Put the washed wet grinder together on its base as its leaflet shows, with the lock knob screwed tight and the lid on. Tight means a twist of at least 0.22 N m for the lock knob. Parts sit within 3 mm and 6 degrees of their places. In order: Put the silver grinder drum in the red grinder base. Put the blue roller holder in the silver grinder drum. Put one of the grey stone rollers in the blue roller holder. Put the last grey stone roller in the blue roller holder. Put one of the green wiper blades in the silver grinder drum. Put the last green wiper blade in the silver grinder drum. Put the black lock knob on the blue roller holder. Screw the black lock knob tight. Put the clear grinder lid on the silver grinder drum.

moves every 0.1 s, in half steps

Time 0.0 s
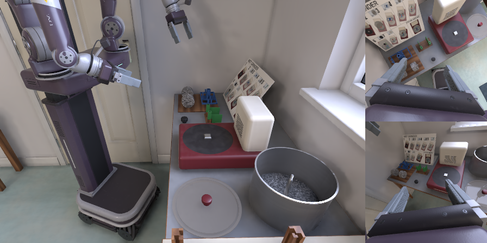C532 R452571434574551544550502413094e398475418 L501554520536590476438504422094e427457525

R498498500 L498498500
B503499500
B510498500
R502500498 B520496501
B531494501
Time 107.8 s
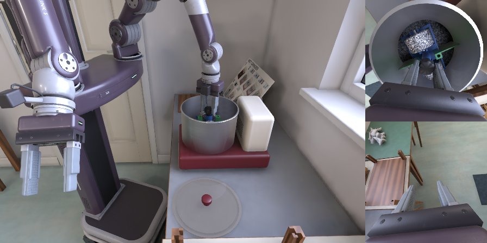C532 R440573307507571430401499490056e416474380 L523608434500600499582500443036e492489453

L496496509503608496500
L498496510502610498500
L499496508502610498500
L499496508502610498500
L499496506502584498500
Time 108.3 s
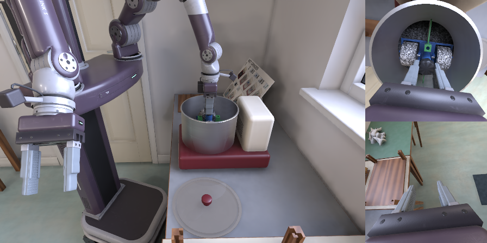C532 R440573308507571430401499490056e416474380 L523608435500600500486500401036e492489453

L499496506502542498500
hold
hold
L499496506502498500513
hold
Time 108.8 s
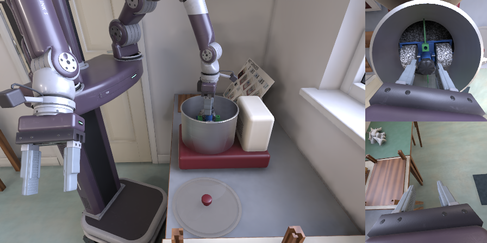C532 R440573308507571430401499490056e416474380 L523608435500600500476500403049e492489453

hold
hold
L500498500500492500500
L500498500498456500500
L498498502498414500500
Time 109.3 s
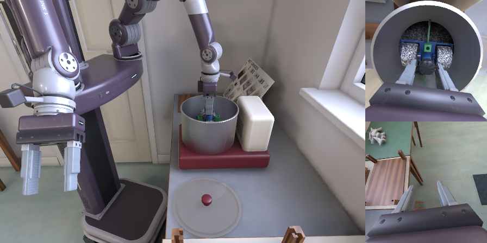C532 R440573308507571430401499490056e416474379 L523607435500600500499500400049e492489453

L497498504500394500500
L498498502500392500500
L500498502498392500500
L500500502498392500500
L498500502498390502500
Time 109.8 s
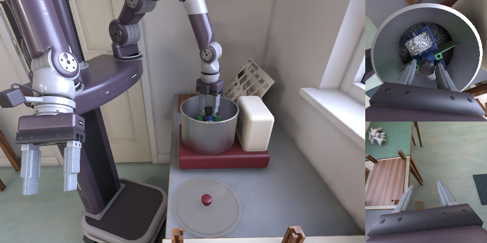C532 R440573308507571430401499490056e416474379 L524607435501600500579499438049e492489453

L498498502498392502500
L498498502500392500500
L498498502500392500500
L498498502498390502500
L500498502498390502500
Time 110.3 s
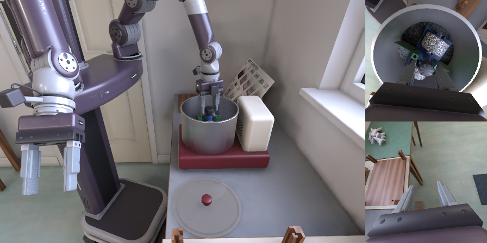C532 R440573308507571430401499490056e416474379 L523607435500600500590500544049e492489453

L500498502498392500500
L498498502498392500500
L498498502498392500500
L500498502498392502500
L500498500498392502500
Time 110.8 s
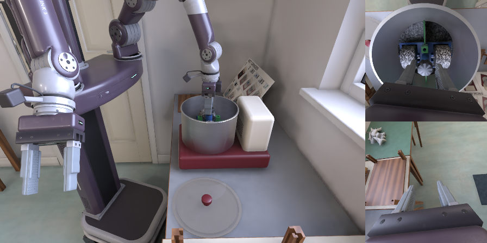C532 R440573308507571430401499490056e416474379 L523607435500600500510500599049e492489453

L498500502500398500500
L498500502500436500500
hold
hold
L498498502500500500460
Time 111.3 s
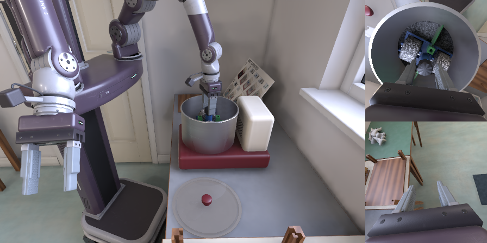C532 R440573308507571430401499490056e416474380 L523607435500600500472500596045e492489453

L498498502500500500460
L495498505500500500464
hold
L495498505500508500500
L495498505500542500500
L495498505500578500500
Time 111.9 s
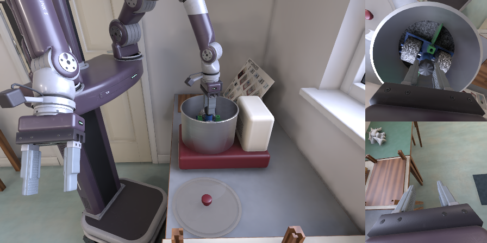C532 R440573308507571430401499490056e416474380 L524607435501600500484500599036e492489453

L495498505502596500500
L495498505502602500500
L495498505502602500500
L495498505502602498500
Re500500498 L495498505502602498500e505496495
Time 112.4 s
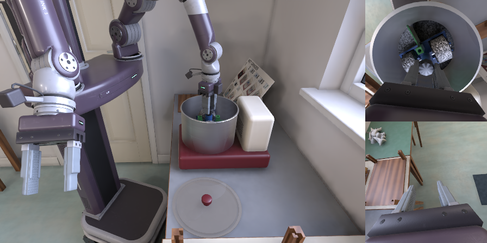C532 R440573308507571430401499490056e416474380 L524607435501600499569500573036e492489453

L495498505504602499500
L495498503504602499500
L495498503504602499500
L495498503504602499500
L495496503505602497500
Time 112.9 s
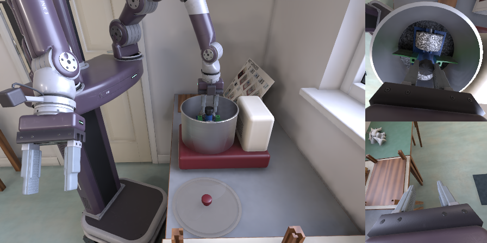C532 R440573308507571430401499490056e416474380 L524608435500600499599500488036e493489453

L495496503503602496500
L495496503501602496500
L495496503501602496500
L495496503501602496500
L495496503500604498500
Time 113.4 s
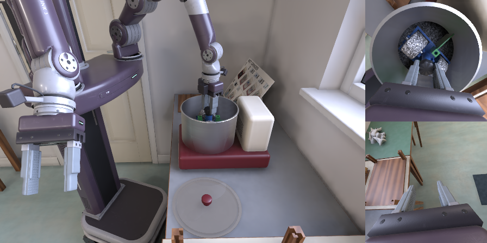C532 R440573308507571430401499490056e416474380 L524608435500600500550500414036e493489453

L495496505500600500500
L495498505500568500500
hold
L495498505
hold
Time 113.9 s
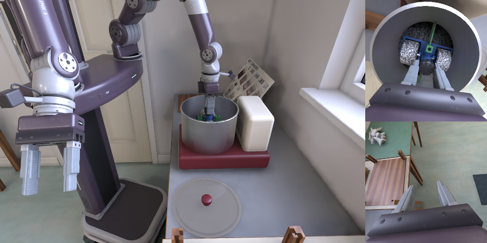C532 R440573308507571430401499490056e416474380 L524607435501600500507500400037e492489453

L495498505500504500513
hold
L497498504500502500500
hold
L500490500
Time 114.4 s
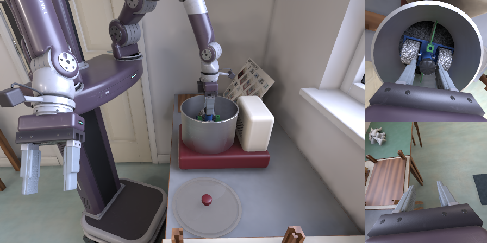C532 R440573308507571430401499490056e416474380 L523607436501600500506500400050e492489453

L500450500
L503414496500502498506
L527418474508506481500
L555442445515512464500
L563466420514516456500
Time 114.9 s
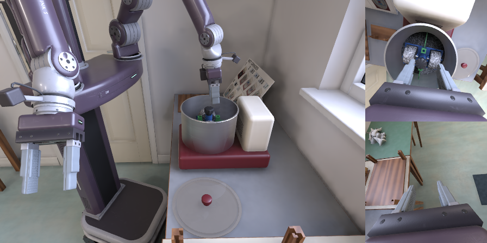C532 R440573308507571430401499490056e416474379 L530592430514599505501504400056e484481452

L558480407513518453500
L541496400506518454500
L523512396502520456500
L502526397497522463500
L488538400493524470500
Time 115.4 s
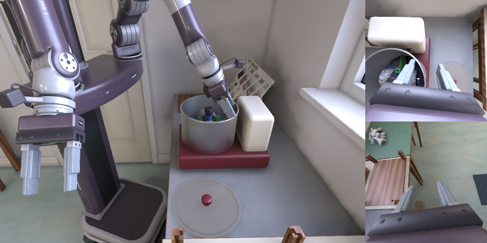C532 R440573308507571430401499490056e416474380 L539593403551586504487512402056e479490436

L477550404492524476500
L469556411491524480500
L462560418489524484500
L457564423488524488500
L450568428487522492500
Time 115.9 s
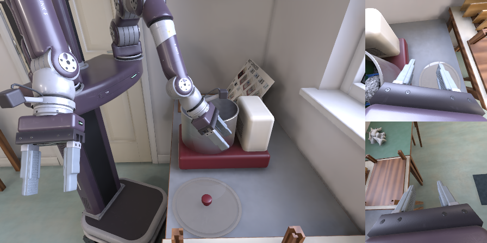C532 R440573308507571430401499490056e416474380 L531608380563576486468509406056e473508424

L447570431487522494500
L445572435487522496500
L446576441489522496500e476574473
L455584457490518498500
L469590472492512499500
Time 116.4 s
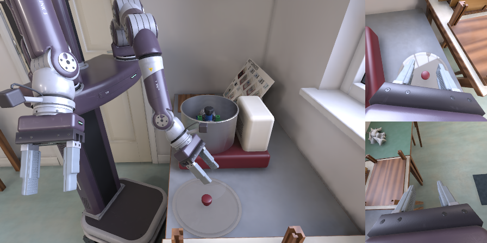C532 R440573308507571430401499490056e416474380 L519628364562571468453502412056e467528416

L482576487
L490556498
L495536503498502502500
L497524504
L500512502
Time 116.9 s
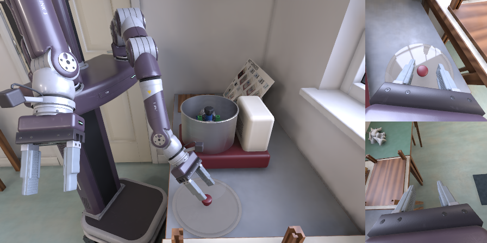C532 R440573308507571430401499490056e416474380 L516643362561571465450500413056e466542416

L500502502
hold
hold
hold
hold
L503516507
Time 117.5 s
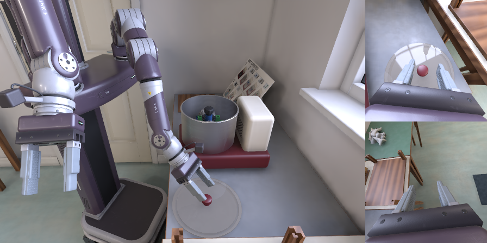C532 R440573308507571430401499490056e416474380 L516643362561571465450500413056e467542416

L506534509
L504544509
L501544504
L498536502
L498524502
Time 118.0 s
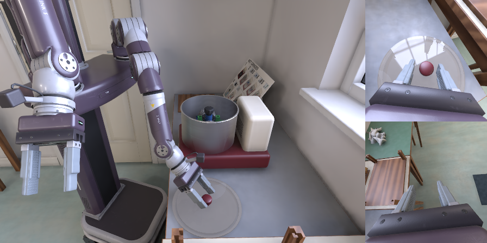C532 R440573308507571430401499490056e416474380 L517654363561571465450500413056e467553417

L498512502
hold
hold
L500496502500502500460
L500498502500500500460
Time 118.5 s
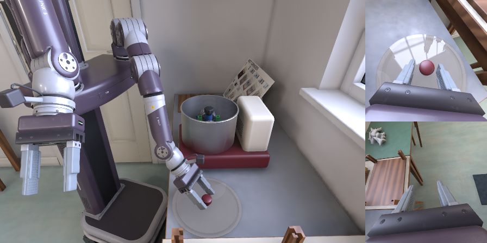C532 R440573308507571430401499490056e416474380 L517656363561571465450500414041e467555417

L498498502500500500460
L498498502500500500465
hold
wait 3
L500478502
L500452502
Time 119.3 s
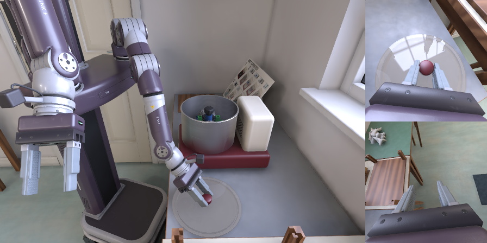C532 R440573308507571430401499490056e416474380 L517655363561571465450500413035e467554417

L500418502
L499394504
L499384504
L500384502
L500384502
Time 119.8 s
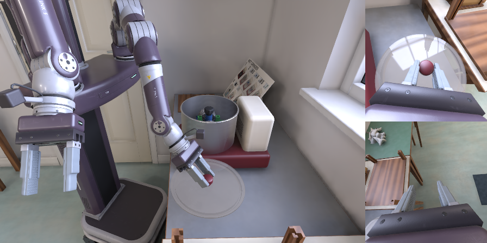C532 R440573308507571430401499490056e416474380 L517628363561571464449500414035e467528417

L502384502
L502384502
L501386506
L502390521
L505396540500496498500
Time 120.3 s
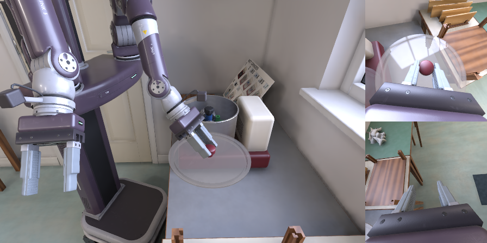C532 R440573307507571430401499490056e416474380 L517599364561571464450500414035e464502424

L508424570500486500500
L512454600500476500500
L516480615500468500500
L515492621500464500500
L515498621502462498500
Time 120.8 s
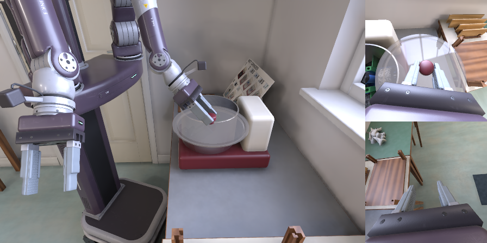C532 R440573308507571430401499490056e416474379 L520588389567571478469499405035e463488436

L514498623502462498500
L514498623500464500500
L514498623500464500500
L512498624502462500500
L511500620502464500500
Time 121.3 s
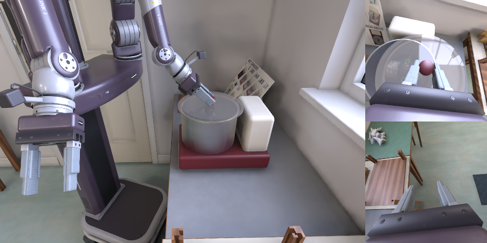C532 R440573308507571430401499490056e416474379 L524587421570571501502500400035e465484446

L508506593500472498500
L505512564500480498500
L502514535
L500512512500496500500e510508492
L499506504e506504491
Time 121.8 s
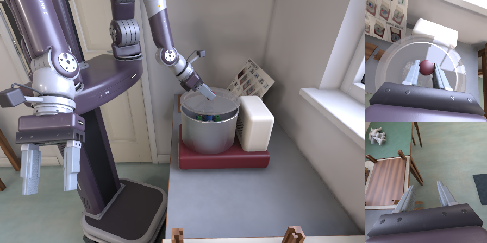C532 R440573308507571430401499490056e416474379 L525591435570571512517500401035e468485448

Le503502496
hold
L498498502
hold
L498504502
L495512503
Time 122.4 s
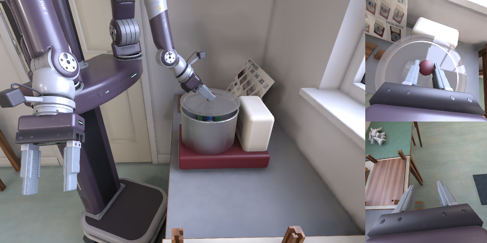C532 R440573308507571430401499490056e416474379 L525592435570571512517500401035e468486448

L495520503
L498522502
L498518502
L498514502
L498512502
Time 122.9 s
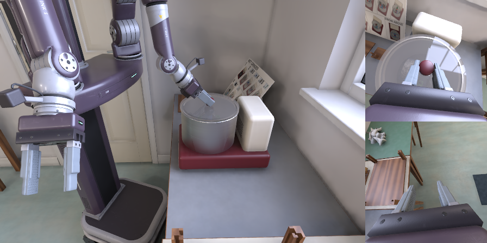C532 R440573308507571430401499490056e416474379 L525597435570571512517500401035e470490445

L498512502
hold
hold
hold
L500500502500500500523
L498494502
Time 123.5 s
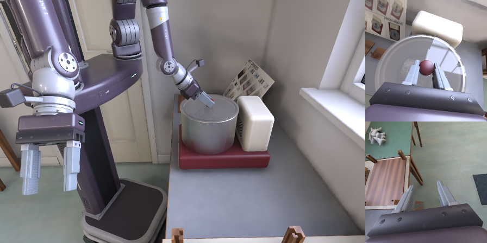C532 R440573308507571430401499490056e416474379 L525599435570570512517500401046e470491445

L484468499
L468442498
L460430497
L458428496
L462434497
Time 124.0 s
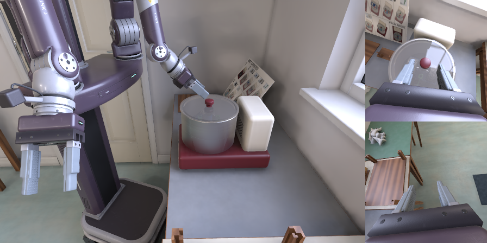C532 R440573308507571430401499490056e416474379 L517585434570570512517500401058e461480449

L470442499
L478456498500498502500
L484470499
L489486502
L496494501500500500500
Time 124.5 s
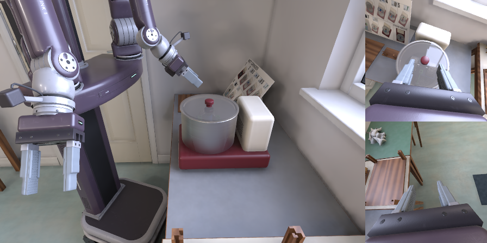C532 R440573308507571430401499490056e416474379 L512574433570571512517500402058e455472454

L500498502
hold
hold
hold
hold
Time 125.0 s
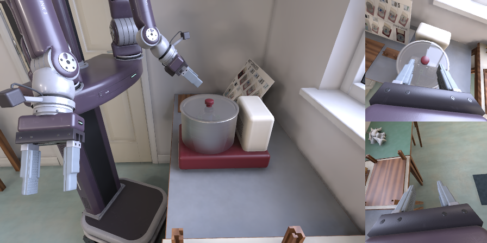C532 R440573308507571430401499490056e416474379 L512574433570571512517500401058e455472455

hold
hold
hold
hold
hold
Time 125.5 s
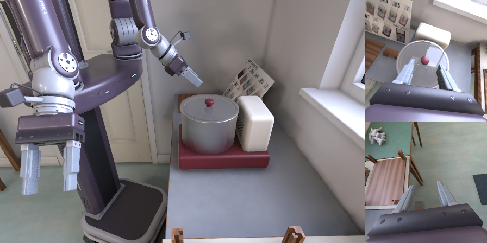C532 R440573308507571430401499490056e416474379 L512574433570571512517500401058e455472455

done
